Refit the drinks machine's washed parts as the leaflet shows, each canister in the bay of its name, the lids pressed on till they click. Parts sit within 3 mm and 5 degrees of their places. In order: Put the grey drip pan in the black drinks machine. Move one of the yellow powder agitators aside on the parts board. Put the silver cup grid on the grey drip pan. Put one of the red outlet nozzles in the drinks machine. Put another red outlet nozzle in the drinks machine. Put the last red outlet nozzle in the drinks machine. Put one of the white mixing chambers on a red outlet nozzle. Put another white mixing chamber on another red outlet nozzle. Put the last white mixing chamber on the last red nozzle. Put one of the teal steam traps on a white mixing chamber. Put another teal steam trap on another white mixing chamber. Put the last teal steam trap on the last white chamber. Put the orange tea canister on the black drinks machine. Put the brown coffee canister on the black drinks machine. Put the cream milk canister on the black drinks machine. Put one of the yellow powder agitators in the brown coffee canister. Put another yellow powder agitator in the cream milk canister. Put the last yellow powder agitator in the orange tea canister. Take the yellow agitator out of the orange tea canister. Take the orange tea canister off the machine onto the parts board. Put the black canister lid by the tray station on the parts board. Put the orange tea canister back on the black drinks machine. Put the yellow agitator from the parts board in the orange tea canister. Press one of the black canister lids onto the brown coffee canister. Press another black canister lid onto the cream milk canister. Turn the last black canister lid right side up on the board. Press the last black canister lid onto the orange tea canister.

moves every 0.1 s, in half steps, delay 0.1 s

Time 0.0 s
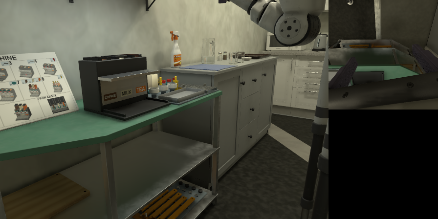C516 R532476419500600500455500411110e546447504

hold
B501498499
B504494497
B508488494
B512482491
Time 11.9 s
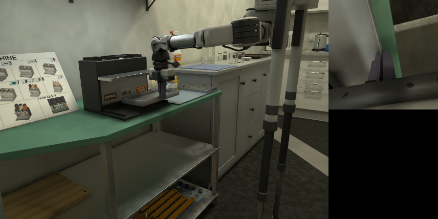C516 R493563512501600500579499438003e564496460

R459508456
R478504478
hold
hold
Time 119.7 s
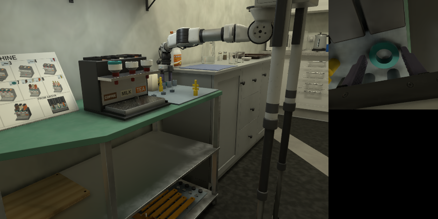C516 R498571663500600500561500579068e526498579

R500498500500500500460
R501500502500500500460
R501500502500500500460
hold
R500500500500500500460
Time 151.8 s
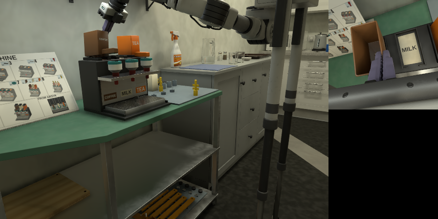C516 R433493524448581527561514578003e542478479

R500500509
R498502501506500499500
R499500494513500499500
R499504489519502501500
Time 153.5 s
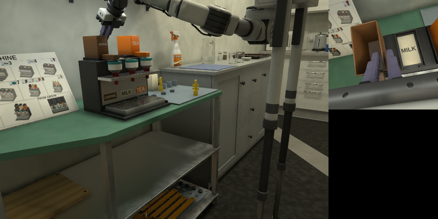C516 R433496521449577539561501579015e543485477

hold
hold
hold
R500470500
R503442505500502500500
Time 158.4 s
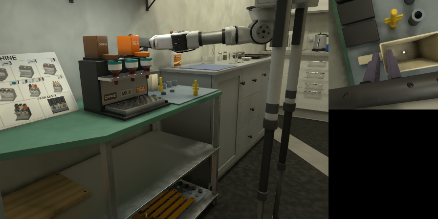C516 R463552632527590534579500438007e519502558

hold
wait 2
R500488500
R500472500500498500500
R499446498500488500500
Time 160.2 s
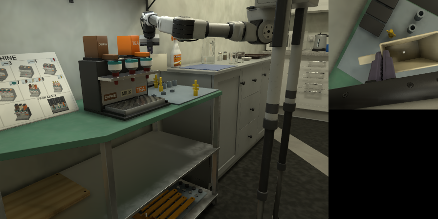C516 R479523622493590544599500514002e520488517

R574508463499462498500e520492438
R574514463499460498500
R574518463499460498500
R575526470499460498500
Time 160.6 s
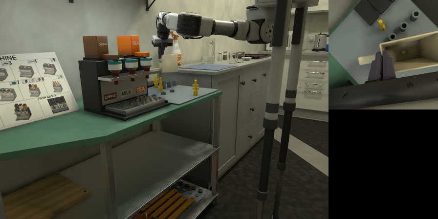C516 R494526615481590540591501542002e524485505

R573532471499460498500
R572542473499460498500
R571548476501460497500
R570554482500460500500
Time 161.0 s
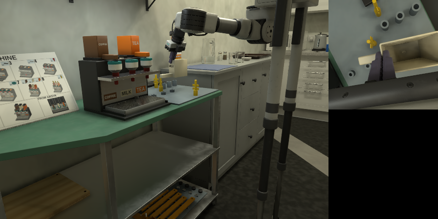C516 R509534609471590533575500566002e527483500

R566556483500462500500
R558550488499468498500
R543540490501474497500
R525522495
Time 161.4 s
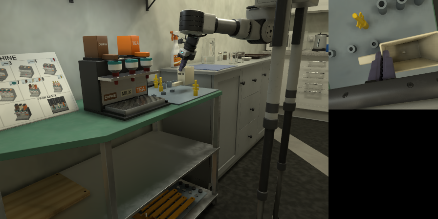C516 R521545607464590525558500582002e525485504

R508508498500494500500
hold
hold
R503514501
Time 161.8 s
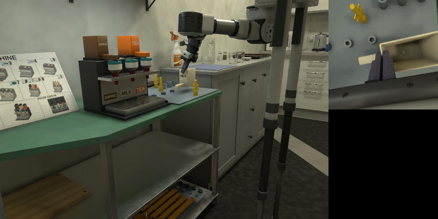C516 R522546606463590524555500583002e524485505

R503526501
R503532501
R501526502
R500514500
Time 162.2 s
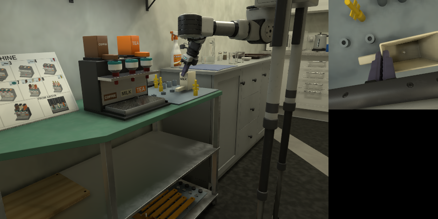C516 R522552606463590524555500583002e524489505

hold
hold
hold
R500502500
R500504500
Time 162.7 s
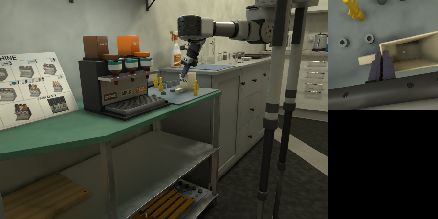C516 R522552606463590524555500583002e524489505

R500504500
hold
hold
R502502499
R502504499
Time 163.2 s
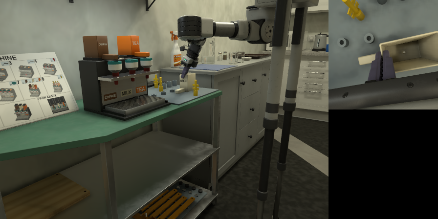C516 R522553606463590524555500583002e524489505

hold
R500504500
hold
hold
R500506500499500498513
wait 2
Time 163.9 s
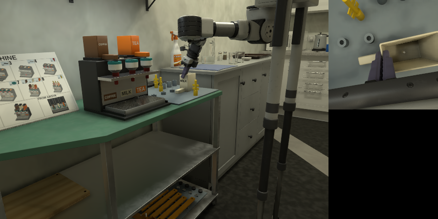C516 R522553606463590524555500583003e524490505

hold
hold
hold
hold
hold
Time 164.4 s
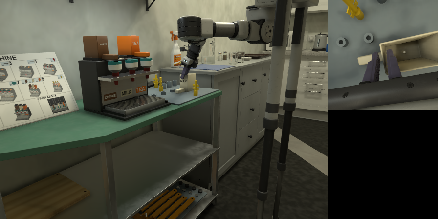C516 R522554606464590524555500583015e524490505

R500468500
R500440500501502502500
R502440503502512503500
R506460506502524503500
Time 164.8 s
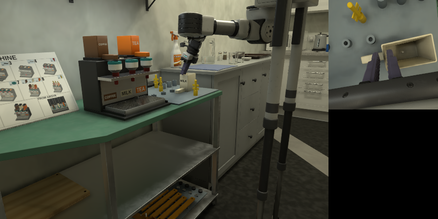C516 R522545607463589526558500581015e525485504

R507478508505532504500
R507488508505536504500
R508494507505538504500
R509498509506538503500
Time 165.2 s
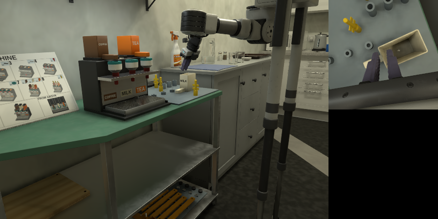C516 R524541608469588536577501564015e527485498

R509500509506538503500
R509500509506538503500
R509500509506538503500
R511500508508538502500
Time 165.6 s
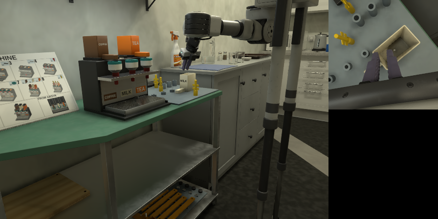C516 R526542610478585548591501541015e530488493

R513500507507538501500
R512498505505538502500
R513498507505538502500
R513498507507538501500
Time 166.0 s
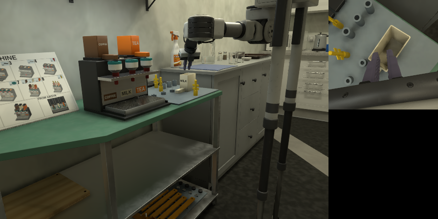C516 R528541611492583555599500514015e533491489

R516498507507538501500
R515496506507538501500
R517496506506538499500
R515498506506538499500
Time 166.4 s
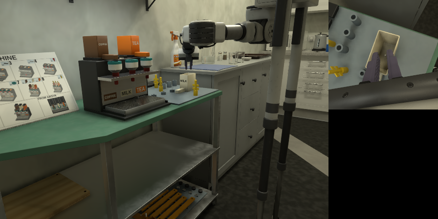C516 R532541612508580559599500487015e533496488

R515498506506538499500
R514498504504538500500
R516498505503538498500
R515498503503538498500
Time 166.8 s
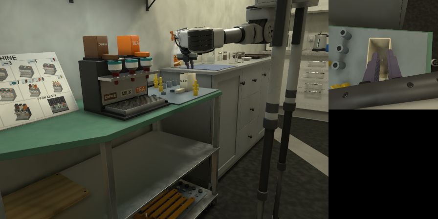C516 R535540613525578557592500460015e532502491

R513498502503532498500
R508498502503524498500
R505500502
R502500499500504500500
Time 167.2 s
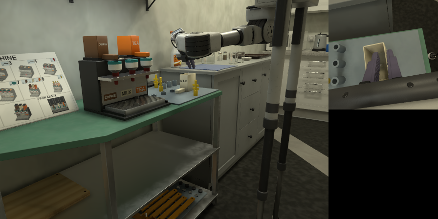C516 R537540614536576554583500445015e530506494

hold
R500500500
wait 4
R500502500
hold
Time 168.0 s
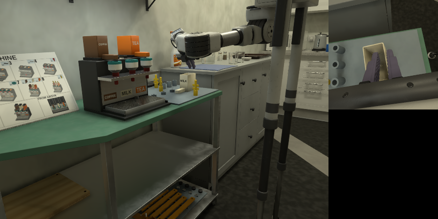C516 R537540614536577554583500445015e530506494

hold
hold
R501516502
R501532502
R501542502
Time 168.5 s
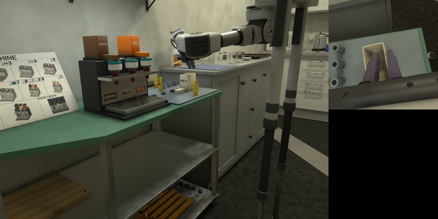C516 R537543614536577554583500444015e530507495

R498544501
R498542501
R500538500
R500522500
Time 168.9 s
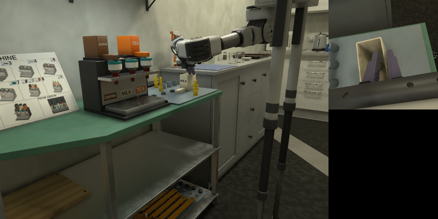C516 R537550614536577554583500444015e531511495

R500508500
hold
R500500500500500500485
hold
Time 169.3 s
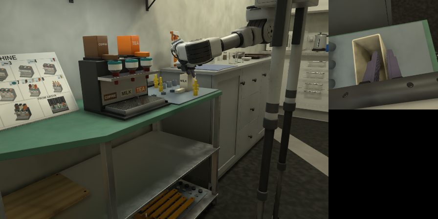C516 R537553614536577554583500444015e531512495

hold
hold
hold
hold
R500488500
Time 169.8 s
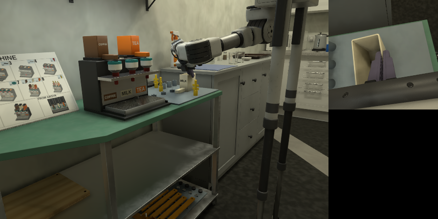C516 R537553614536577554583500445003e531512495

R498474497500498500500
R488452482500490500500
R477434463500480500500
R467424445499472503500
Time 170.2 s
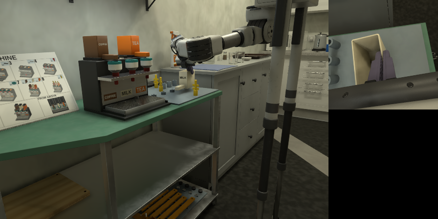C516 R534544611532577556587500451003e533507490

R460426437499466503500e545462433
R457428432501464502500
R454430430501464502500
R453430428498462501500
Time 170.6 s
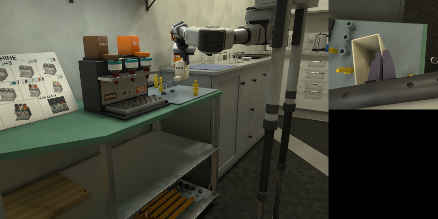C516 R526529596515577562597502475003e544499476

R455432427498462501500
R455432427499464503500
R452430426499464503500
R453428428497466502500
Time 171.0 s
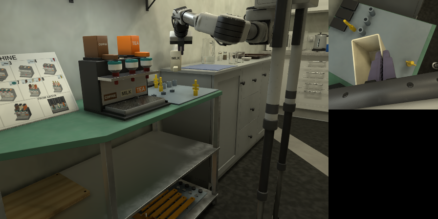C516 R518516583499577563600503498003e553493467

R454428430497468502500
R453426432497472504500
R452426431497474504500
R448430431497478504500
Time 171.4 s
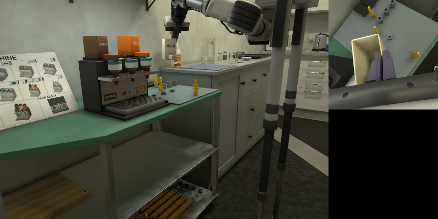C516 R507499566483578559597505522003e565482461

R442436429497480504500
R437444425497480502500
R434452423497480502500
R430460420497480502500
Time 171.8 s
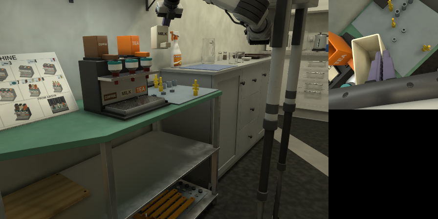C516 R494486550473579555593507536003e569477460

R427468422497480502500
R420474426498478501500
R413478434497474502500e488474511
R403490453497470502500e475468521
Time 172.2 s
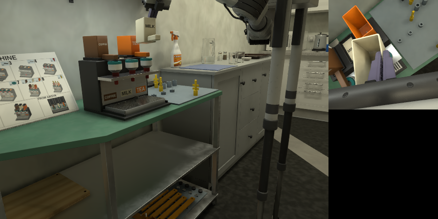C516 R478480535464580549586508550003e567473462

R394502479495470503500e460468531
R395518508495470503500
R399526533495470503500
R408532554495470503500
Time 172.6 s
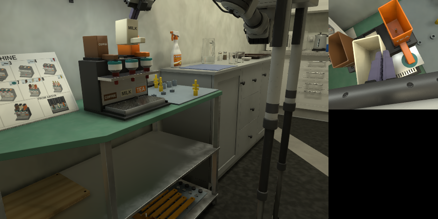C516 R459482533456581539575510565003e560468468

R419534564495474503500
R437532560497480504500
R456526548499486503500
R477514529498492501500
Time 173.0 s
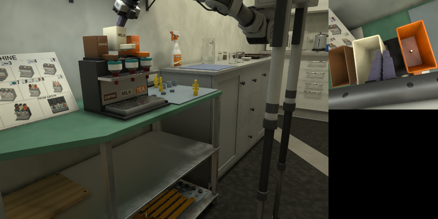C516 R443489545448581529562512577002e546464481

hold
hold
hold
R501508502496500497500
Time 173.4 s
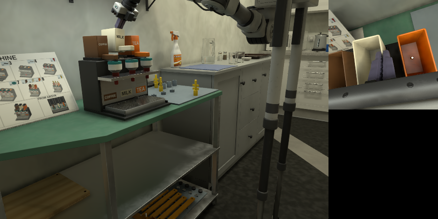C516 R442489547448581527561513578002e545464482

R500516504495500496500
R500516504
R501512502499500498500
R500506500
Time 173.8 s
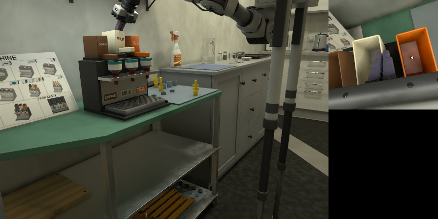C516 R442493547450582526561513578002e544464483

R501502502
R498500505
R499500507
R499502503506500499500
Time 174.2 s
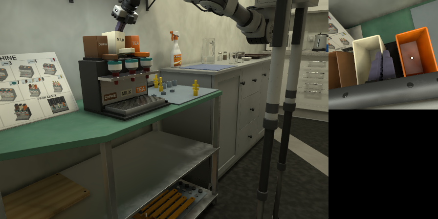C516 R442493548450583525561513578002e543464484

R500504496513502499500
R499506489518502499500
R499506489518500499500
R499508489515500498500
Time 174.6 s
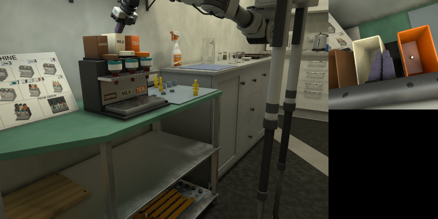C516 R442494546451581533561505579002e545468480

R498510492513500499500
R500504496
hold
hold
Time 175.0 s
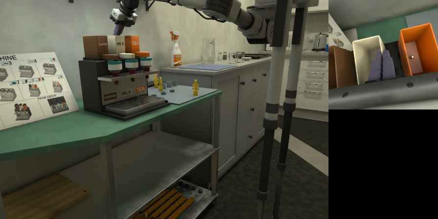C516 R441495544451579537561501579002e545471479

R498506501502500499513
hold
hold
hold
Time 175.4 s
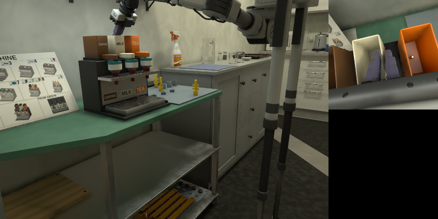C516 R441496545451579538561500579015e545472479

hold
hold
hold
R500470500
